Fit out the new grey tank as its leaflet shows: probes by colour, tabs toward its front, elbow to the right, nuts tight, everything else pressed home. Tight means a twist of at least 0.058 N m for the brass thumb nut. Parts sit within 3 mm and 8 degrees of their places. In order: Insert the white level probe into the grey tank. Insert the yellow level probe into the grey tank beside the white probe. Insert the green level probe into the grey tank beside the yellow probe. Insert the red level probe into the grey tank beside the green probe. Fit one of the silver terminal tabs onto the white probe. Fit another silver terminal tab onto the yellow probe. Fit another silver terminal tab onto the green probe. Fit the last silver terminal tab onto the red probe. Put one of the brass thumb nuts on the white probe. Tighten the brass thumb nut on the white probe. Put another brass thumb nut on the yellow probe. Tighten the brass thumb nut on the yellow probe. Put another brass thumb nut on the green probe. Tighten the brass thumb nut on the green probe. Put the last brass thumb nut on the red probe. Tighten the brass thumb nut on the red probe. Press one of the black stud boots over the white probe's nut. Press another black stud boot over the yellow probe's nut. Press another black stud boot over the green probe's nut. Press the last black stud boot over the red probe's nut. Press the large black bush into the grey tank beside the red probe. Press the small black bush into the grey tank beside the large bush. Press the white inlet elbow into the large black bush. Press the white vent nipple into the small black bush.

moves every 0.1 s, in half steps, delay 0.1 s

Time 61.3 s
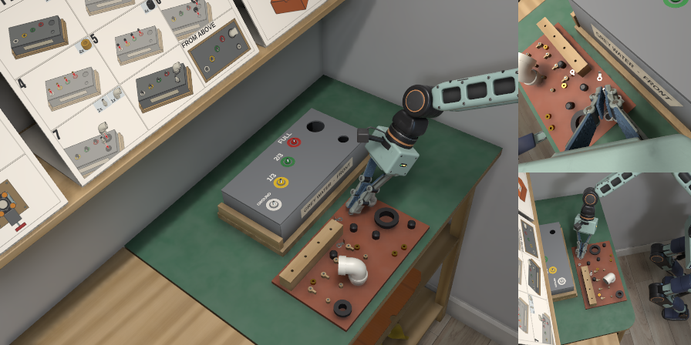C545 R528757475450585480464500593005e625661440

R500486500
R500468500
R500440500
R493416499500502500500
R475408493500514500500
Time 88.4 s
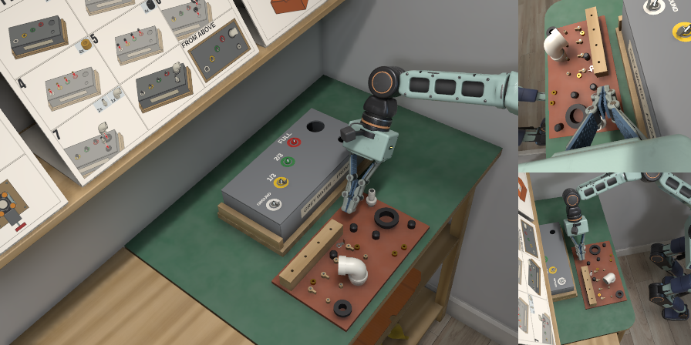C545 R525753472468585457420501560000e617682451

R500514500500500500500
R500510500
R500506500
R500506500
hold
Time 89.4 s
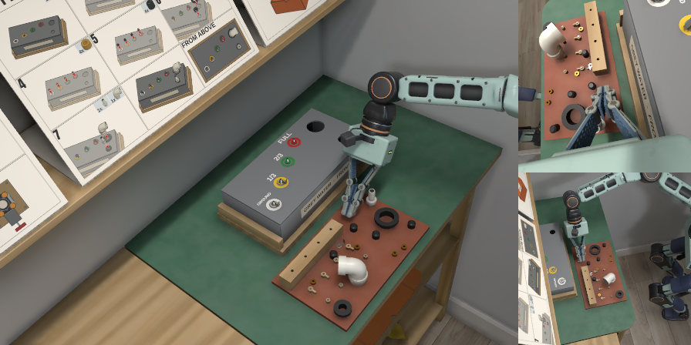C545 R525757472468585457420500560005e617683452

hold
hold
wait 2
R500488500500504500500
R500476500500512500500
R500478500500528500500
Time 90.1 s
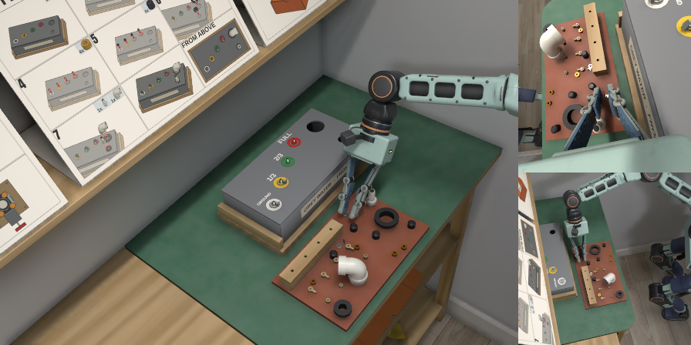C545 R525755472467585458422500562015e618683452

R497490499500544500500
R500496500500560500500
R500498500500570500500
R502498499500572500500
R502500499500570500500
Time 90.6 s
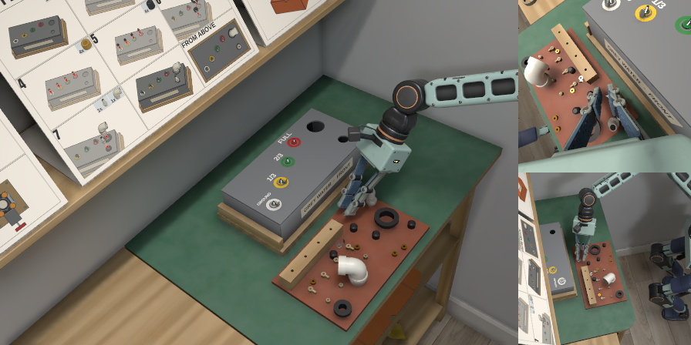C545 R524753472451585479461501592015e629667446

R500500500500572500500
R500500500502572499500
R500500500502570499500
R500500500500572500500
R500498500500566500500
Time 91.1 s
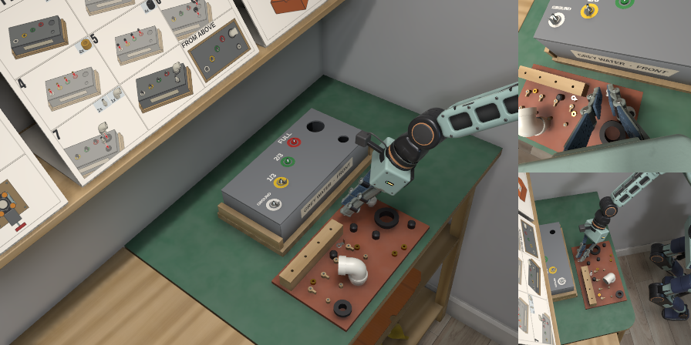C545 R524754472449585514527500596015e624647427

R500496500502554499500
R500496500502536499500
R498498501500520500500
hold
hold
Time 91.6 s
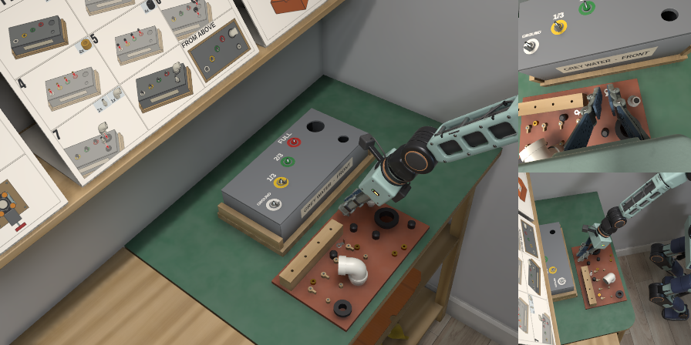C545 R524753472457585531560501580015e609640408

hold
hold
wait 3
R497492497498500496540
R492478490495500493540
R480454478489498483540
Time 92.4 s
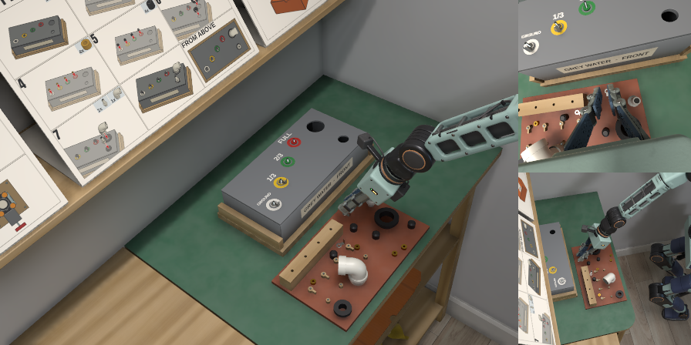C545 R523752471458586530559500580018e609640408

R470434465482496473540
R458426450475494465540
R451428445472494460540
R454440446472494460540
R460458451477496464540
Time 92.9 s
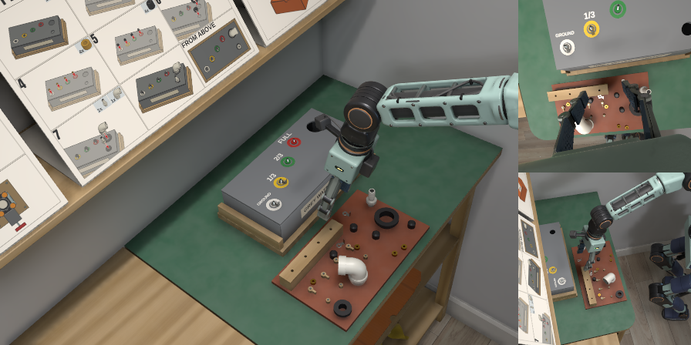C545 R514734459484598511556500583085e600644407

R474478468483498475540
R486494482490498487532
R497500493
hold
hold
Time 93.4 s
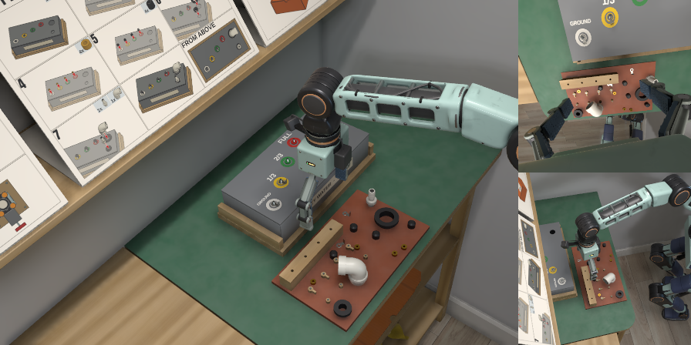C545 R509729453500600500554500584138e586655411

hold
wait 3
R502500504503500501460
R508500510505500507460
R522500526512502519460
R533502543519504529500
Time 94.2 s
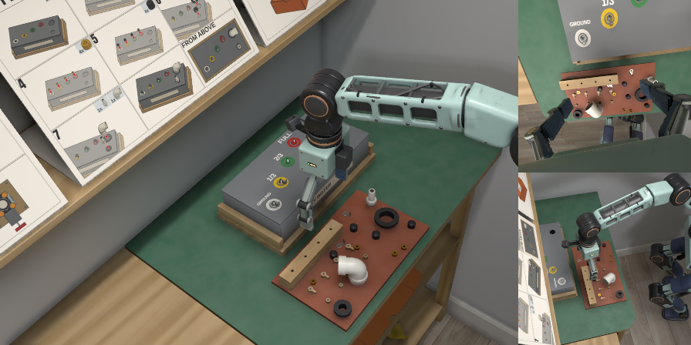C545 R510730454498600501554500584138e588653411

R544520553525506539500
R551540559529506544500
R548558554528506540460
R537570543524506531460
R524574527515504520460
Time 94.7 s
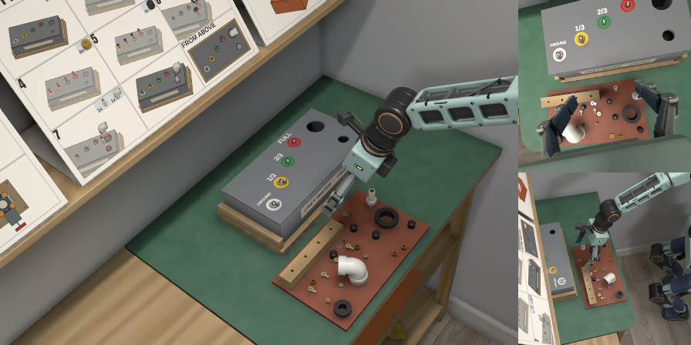C545 R521738468466591524558501581115e609638404

R514570512508502510460
R504550505503500503460
R500528500500500500460
R503510501500500500460
R502504499500500500472
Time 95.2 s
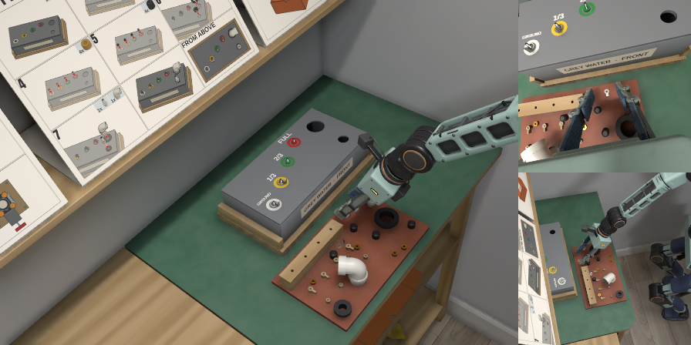C545 R524753471458585531560500580042e609640407

R500500500
hold
hold
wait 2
R500502500
R500504500500498500500
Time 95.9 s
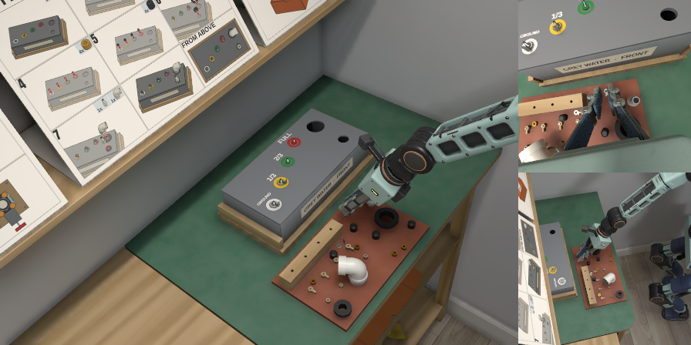C545 R524753471457585531560500580014e609640407

R500508500
R501512502500498500500
R498516501
R500516500
R499512498
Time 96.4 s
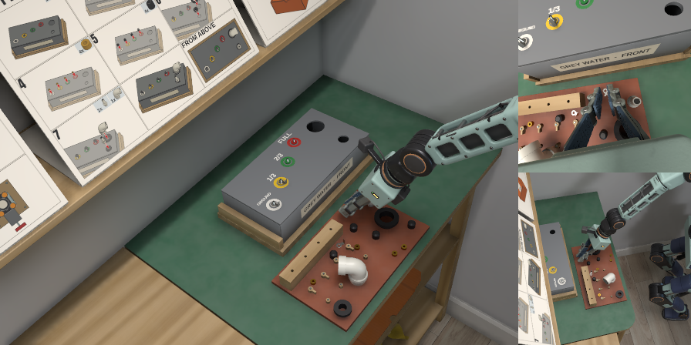C545 R524756472457585531558500581014e608641409

R500506500
R500502500
hold
R500500500500500500486
hold
hold
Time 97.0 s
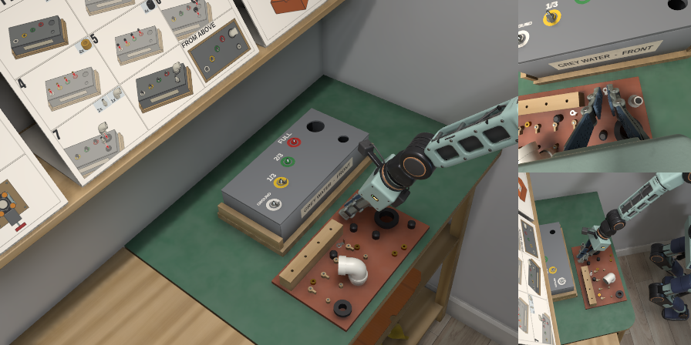C545 R524758472457585530558500581011e607641410

hold
hold
hold
hold
hold
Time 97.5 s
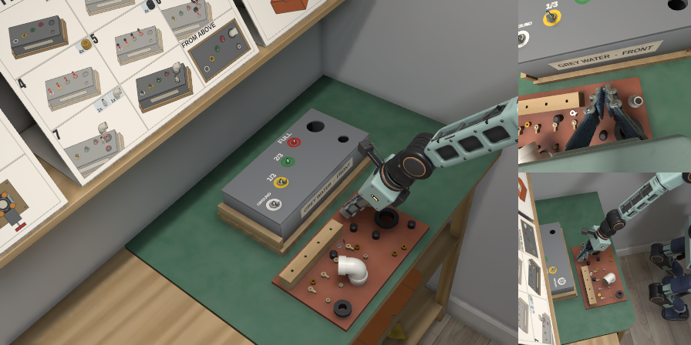C545 R524758472457585530558500581005e607642410

R500490500
R500474500
R500446500
R497422503
R487412510
R472416522500498500500
